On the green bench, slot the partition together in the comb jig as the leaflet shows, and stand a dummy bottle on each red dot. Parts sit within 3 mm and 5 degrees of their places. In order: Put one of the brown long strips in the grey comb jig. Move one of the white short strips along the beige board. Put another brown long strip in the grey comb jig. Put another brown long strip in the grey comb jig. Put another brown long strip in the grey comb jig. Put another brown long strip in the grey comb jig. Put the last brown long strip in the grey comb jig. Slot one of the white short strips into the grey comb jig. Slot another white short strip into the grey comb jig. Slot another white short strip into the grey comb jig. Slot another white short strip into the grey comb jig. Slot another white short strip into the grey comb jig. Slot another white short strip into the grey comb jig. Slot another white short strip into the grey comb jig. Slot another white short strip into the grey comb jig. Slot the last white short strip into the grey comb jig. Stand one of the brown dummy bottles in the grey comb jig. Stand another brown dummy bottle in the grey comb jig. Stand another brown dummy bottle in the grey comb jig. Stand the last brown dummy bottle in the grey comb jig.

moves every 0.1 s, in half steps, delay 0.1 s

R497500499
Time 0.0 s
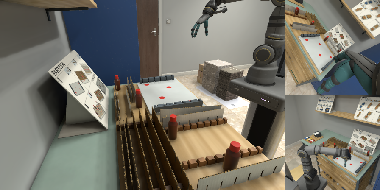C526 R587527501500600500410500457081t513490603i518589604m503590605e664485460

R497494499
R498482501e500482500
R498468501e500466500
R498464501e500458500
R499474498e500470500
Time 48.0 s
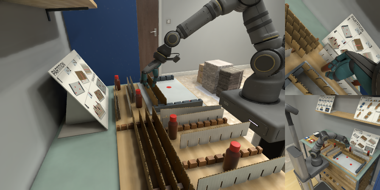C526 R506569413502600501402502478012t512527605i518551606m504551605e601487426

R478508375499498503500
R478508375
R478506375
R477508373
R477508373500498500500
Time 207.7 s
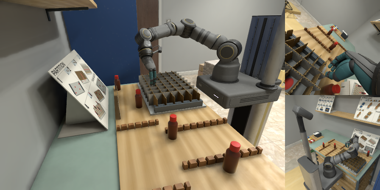C526 R509566418505600499509499400012t513527605i518551605m504551605e562516492

R461502506501544502500
R456506505501544502500
R454508506501544502500
R453508505499544503500
R453508505499544503500
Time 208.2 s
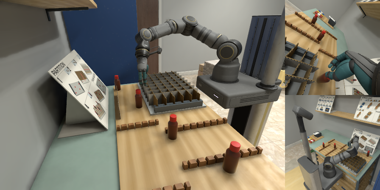C526 R499567419503600499475500403012t513527605i518552605m504551605e564513492

R454508506501544502500
R453510505501544502500
R453510505501544502500
R453508505501544502500
R453508505503544501500
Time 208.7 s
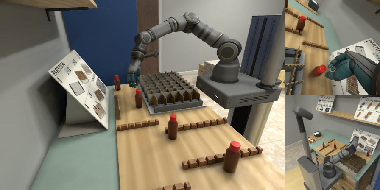C526 R489570420502600498443499418012t513527605i518552605m504551605e564509487

R453508505503544501500
R453508505503544501500
R454508506501544502500
R454508506502542504500
R453508505504542503500
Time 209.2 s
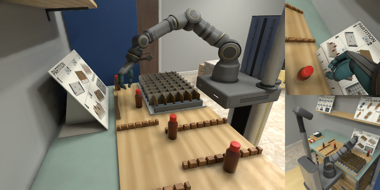C526 R478572421502600499419500442012t513527605i518552605m504551605e563505478

R455508504503544501500
R455510504503544501500
R460512504501540502500
R469518504501530502500
R481522502501518502500
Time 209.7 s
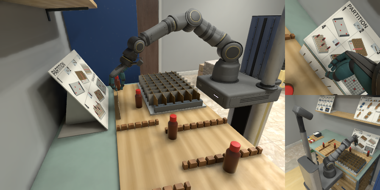C526 R468574422501600500404501471012t513527605i518552605m504551605e561506466

R490518503
hold
hold
hold
R502508499
R502518499
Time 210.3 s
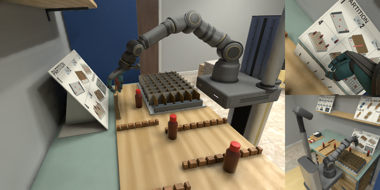C526 R466577422500600500403500476012t513527605i518552605m504551605e559508463

R503526501
R501528502
R501526502
R500524500
R500516500
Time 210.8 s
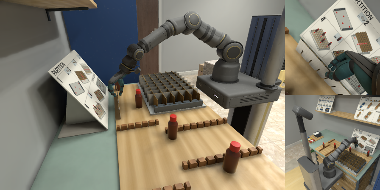C526 R467582422500600500403500476012t513527605i518552605m504551605e558509462

Re496506506
hold
hold
hold
Rt501508499i500494500m500492499
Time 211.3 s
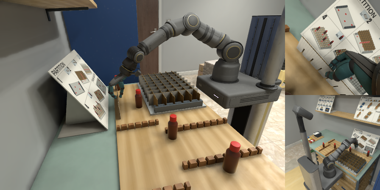C526 R467584422500600500403500476012t513527605i518552605m504551605e558510463

Ri500492499
Rm500494499
hold
Rt500505499i500496499m500498499
Rt500507498i499494498m500497498
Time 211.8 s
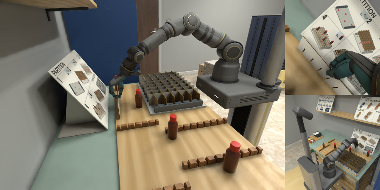C526 R467584422500600500403500476000t513532605i518546605m504545604e558510463

Rt500509498i499492498m500496498
Rt500510497i499491497m500495498
Rt500512496
Rt500514495i499491496
hold
hold
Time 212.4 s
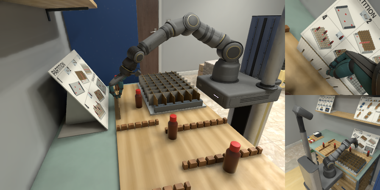C526 R467584422500600500403500476000t513533605i517544605m503544604e558510463

R501480502
R501458502
R501426502
R504408500
R515400499500498500500
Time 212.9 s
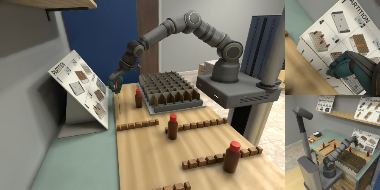C526 R467576422500600500403500476000t512533605i516544605m503544604e559508464

R530406497500494500500
R538428495500480500500
R545452496499468498500
R550474494499458498500
R556484493499456498500
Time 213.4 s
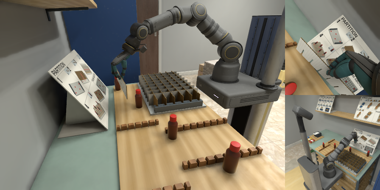C526 R474559421500600500407500463000t512533605i516544605m503544604e566499467

R565490491500454500500
R569494491500454500500
R572496492500454500500e521496552
R571498491499454498500e516502552
R571498491499454498500
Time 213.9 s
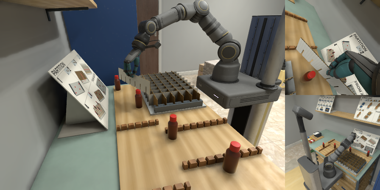C526 R489557419499600500426500433000t512533605i516544605m503544604e572496477

R571498491499454498500
R571498491499454498500
R572498492499454498500
R569500491499454498500
R571498491499454498500
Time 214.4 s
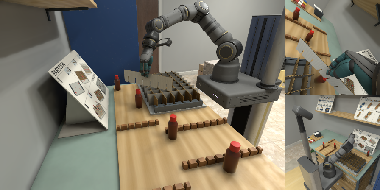C526 R505557417499600500454500411000t512533605i516544605m503544604e576497487

R571498491501454497500
R571498491499454498500
R571498491499454498500
R571498491499454498500
R569498491500454500500
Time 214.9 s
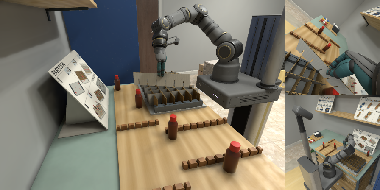C526 R521556414499600500488500401000t512533605i516544605m503544604e577500494

R569500491500454500500
R563506492500456500500
R555514494501460497500
R539526494501472497500
R525534497
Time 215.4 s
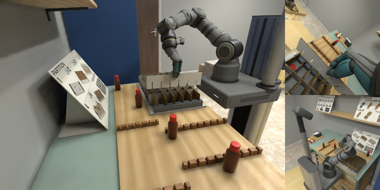C526 R536558412499600500521500402000t512533605i516544605m503544604e576503498

R513528498e492514506
hold
hold
hold
R497508499502502499500
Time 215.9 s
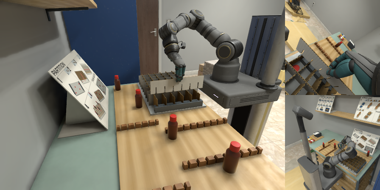C526 R538562412500600500525500403000t512533605i516544605m503544604e575506499

R496516497504504498500
R498520496506504499500
R498522496506504499500
R499526498
R499532498
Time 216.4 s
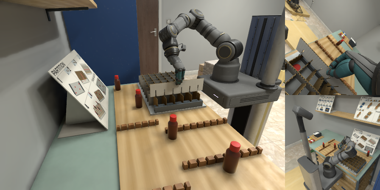C526 R538566411501600504522503403000t512533605i516544605m503544604e574505497

R500536500
R500540500
R500536500
R500532500
R499534503
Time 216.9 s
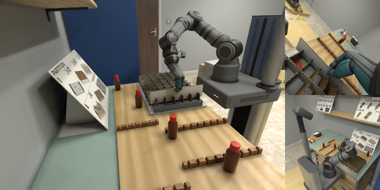C526 R538573411501600504522504403000t512533605i516544605m503544604e572507497

R499538503
R500536500
R500528500
hold
hold
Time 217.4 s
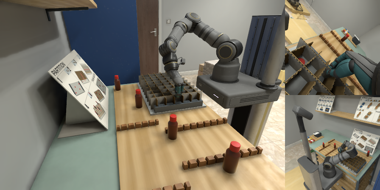C526 R538582411501600504522504403000t512533605i516544605m503544604e570509496

hold
Rt499502499i501500500m501500500
Rt500501500m501500500
Rt500501500i499500500m499500500
R500502500t500499500i499500500m500501500
Ri499501500m499502500
Rt500498500i500502500m500502500
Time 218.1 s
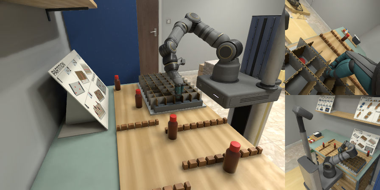C526 R538582411501600504522504403002t512531605i516545605m503545604e569510496

Rt500496500i500504500m500504500
Rt500491500i501510500m500510501
Rt501487499i501515500m500515501
Rt501488499i501514500m500514500
Rm500508500
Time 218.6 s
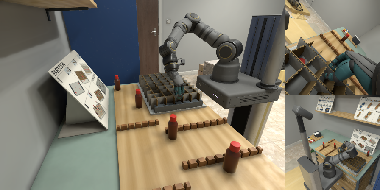C526 R538582411501600504522504403024t512521605i517557605m503558605e569510496

Rm500504500
hold
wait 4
R498494501
R498488501
R498462501
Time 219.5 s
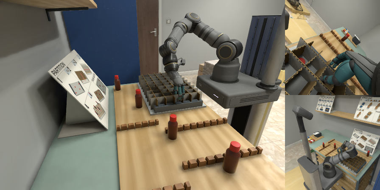C526 R538582411501600504522504403036t513515604i517563605m503564605e569510496

R496434502
R471422505498504501500
R438430510498512501500
R404454513498518501500
R385478515498522501500
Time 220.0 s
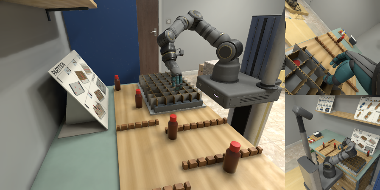C526 R533569412500600503519503402036t513515604i517563605m503564605e572507496

R379494516498522501500
R375498517496522502500
R377498517496522502500
R380500518496524502500e456542463
R405508514499520503500
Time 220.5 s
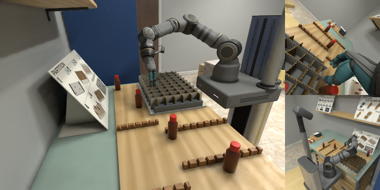C526 R506566415501600501503501400036t513515604i517563605m503564605e563512489

R436520510
R469520504499506503500
hold
R496504502
hold
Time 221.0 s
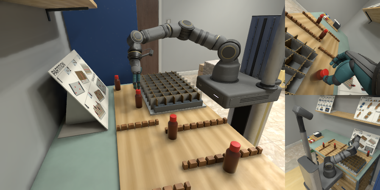C526 R493569417500600500493500400036t513515604i517563605m503564605e558518485

hold
R502510499
R502518499
R502528499
R500530500
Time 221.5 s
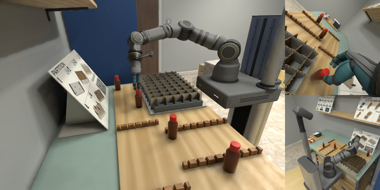C526 R493571417500600500493500400036t513515604i517563605m503564605e558519485

R500530500
R500526500
hold
hold
hold
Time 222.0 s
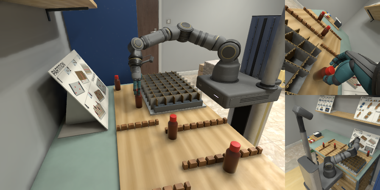C526 R493577417500600500493500400036t513515604i517563605m503564605e557521486

R501500502
hold
Rt501506500i501494500m500494500
Rt501511500i501489500m500489500
Ri500490500
hold
Rt500504500i500497500m500497500
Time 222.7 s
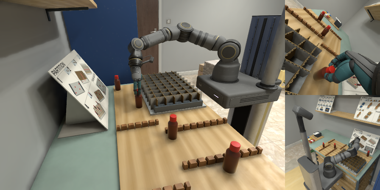C526 R493577417500600500493500400019t514523604i518555605m503555605e557521486

Rt500506500i500496500m501496500
Rt500509499i500494499m501494499
Rt500511498i499493498m501493498
Rt500512497i499493497m501492497
Rt500514496i499493497m500492496
Rt500516495
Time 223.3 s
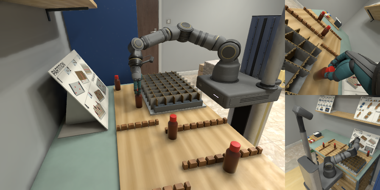C526 R493577417500600500493500400016t514524605i518552606m504553606e557521486

hold
hold
R500484500
R498464501
R501436506
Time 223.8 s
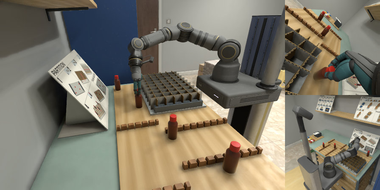C526 R493576417500600500493500400016t514525605i517553605m503553606e557520486

R503418516
R510414540504500503500
R517422563505500506500
R524444588506500508500e550466554
R528464604507500510500e557474564
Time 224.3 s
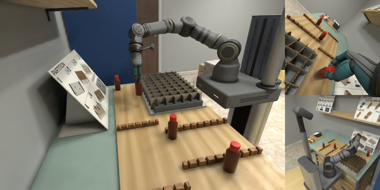C526 R494560423498600501493501400016t514525605i517553605m503553606e562513488

R527478613507500510500
R528482615507500510500
R529484617507500510500
R531486616507500510500
R530486614509500509500
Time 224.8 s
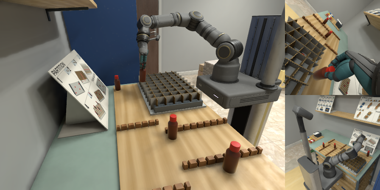C526 R500554448489599506492506400016t514525605i517553605m503553606e576507502

R530486614509500509500
R528494609509500509500
R526506601507500510500e553508537
R518520569
R509530538
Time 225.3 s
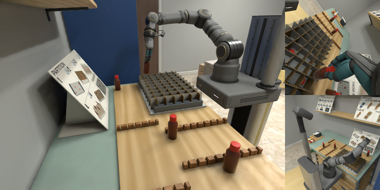C526 R507552473481597512492511401016t514525605i517553605m503553606e591506511

R502524513
hold
hold
hold
R499502498503500501500
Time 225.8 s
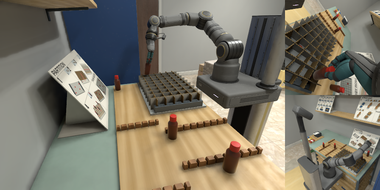C526 R508557478480597513491512401016t514525605i517553605m503553606e593508513

R498506496504500505500
R498510496506502504500
R496510497504502505500
R497512499504502503500
R496512502
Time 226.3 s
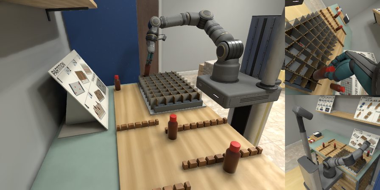C526 R508558478478596516490514402016t514525605i517553605m503553606e594507513

R500510500
R503506496
R501508497499500498500
R496512502498500496500
R486518509492500488500
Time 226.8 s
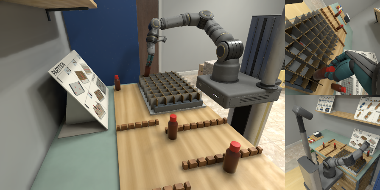C526 R508561478478596517490515402016t514525605i517553605m503553606e594507513

R480524514486500480500
R475534517483500473500
R476542516483500473500
R483546510486500480500
R491544504491500486500
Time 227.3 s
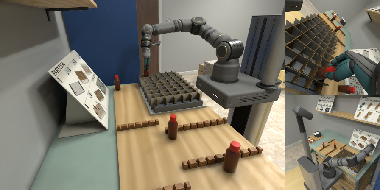C526 R504568481494600506492505400016t514525605i517553605m503553606e584515513

R496534502
R498524501
R500512500500500500500
hold
hold
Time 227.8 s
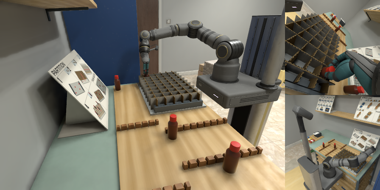C526 R504574481499600503492503400016t514525605i517553605m503553605e581520513

Rt498501499i500499500m500499500
Rt499500500i500499500m500499500
Rt501500500i500501500m500501500
Rt501500500i500501500
R498494501t501500500i500502500m500502500
R499480498t500498500i500503500m500502500
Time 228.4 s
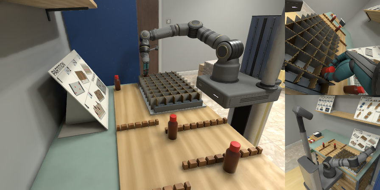C526 R504574481499600503492503400019t514522605i517554605m503554606e581520514

R500448496t500494500i500506500m500506500
R502422486t499492499i500509500m500509499
R508426452i500506500
R514448413499500498500m500504500e503470483
R520476384t500499500i500501500e499476485
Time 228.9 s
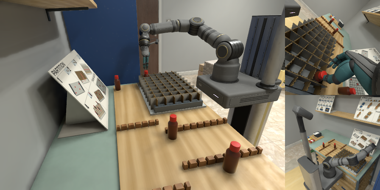C526 R504563478498600503492503400035t513516605i518563605m503563605e581515511

R522494374
R523504372
R525506371
R524508369497500499500
R525508371
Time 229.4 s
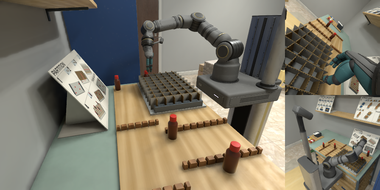C526 R509561451499600503492503400037t513515605i518563605m503564606e580509506

R523508372
R523506372498498501500
R522506370
R522506370
R523506372497500499500e463496436
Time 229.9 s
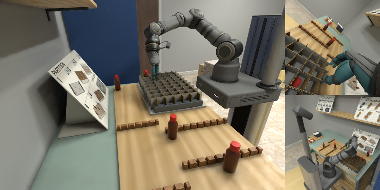C526 R514563421500600502493502400037t513515605i518563605m503564606e573504495

R523506372e463500431
R523506372
R523506372
R522506370496500502500
R523506372
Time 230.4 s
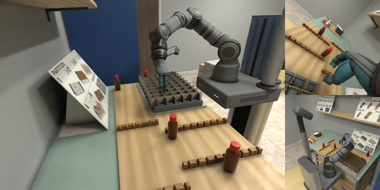C526 R519564392501600502493502400037t513515605i518563605m503564606e565504478

R523506372
R520508380
R516516408
R509522445
R504520476
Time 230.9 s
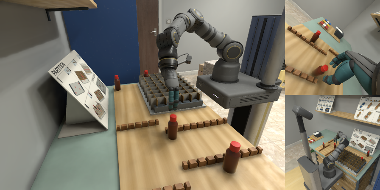C526 R524566364500600501493501400037t513515605i518563605m503564606e560506458

hold
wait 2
R499498503
hold
hold
R499498503
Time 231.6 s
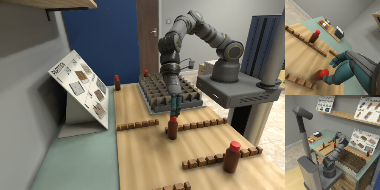C526 R524569361500600500493500400037t513515605i518563605m503564606e560508455

hold
R500498504
hold
R499498503
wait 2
R498510501
R498520501
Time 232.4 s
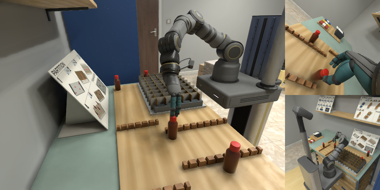C526 R524569361500600500493500400037t513515605i518563605m503564606e560507455

R498528501
R500530500
R500530500
R500526500
R498516501
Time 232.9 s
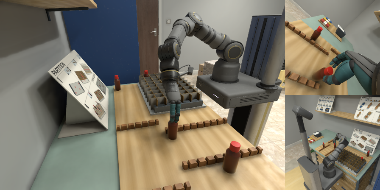C526 R524575361500600500493500400037t513515605i518563605m503564606e558510455

hold
hold
hold
Rt501507500i500494500m500494500
Rt501512500i500489500m500488500
hold
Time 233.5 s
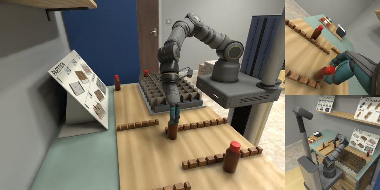C526 R524577361500600500493500400031t513518605i518560606m503561606e558510454

hold
Rt500504499i500496499
Rt500506499i500494499m501497499
Rt500509498i500493498m501496498
Rt500511497i500492498m501495497
Rt500513496i500491497
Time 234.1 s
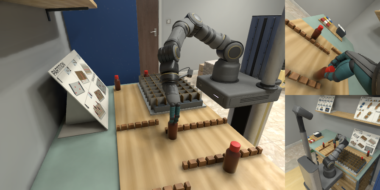C526 R524577361500600500493500400017t514524605i518553606m504553606e558510454

Rt501516495i499491497m500495497
hold
hold
R501482502
R501462506
